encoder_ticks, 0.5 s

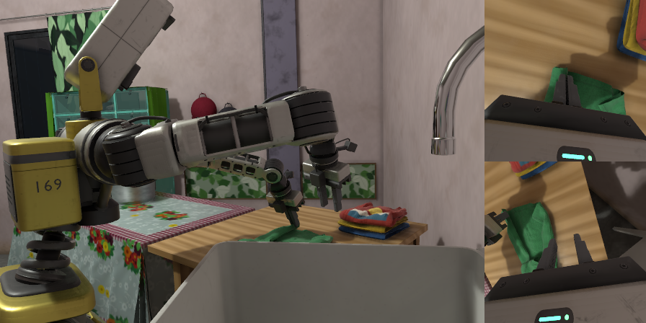R joints 104 41 -108 87 -87 61 42, 570 -188 157, 33 16 -93, 9 -99 -14, 33. L joints 83 0 -105 41 71 -59 -118, 667 58 39, 47 9 -88, 19 -98 0, 2. Torso joints 305. Base. Camera -187 -873 400, 57 81 -12, 81 -58 -5
3227,2520,822,3042,1064,2747,2529,33,2989,2052,855,2511,2854,1382,701,2,305,0,0,2048

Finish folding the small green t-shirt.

3226,2520,822,3042,1064,2747,2529,33,2982,2010,863,2458,2857,1377,686,0,305,0,0,2048
